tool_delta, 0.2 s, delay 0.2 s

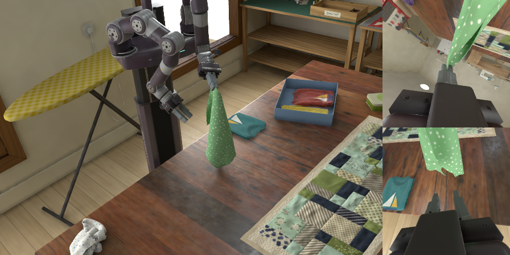R -106 1004 1564, 66 64 -40, -52 0 -86, 34. L 32 802 1480, 17 42 -89, 89 32 32, 2. Base. Camera 1214, -5 56 83, 100 9 0

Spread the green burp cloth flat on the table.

R500500500 L500500500500500500498 B500500500
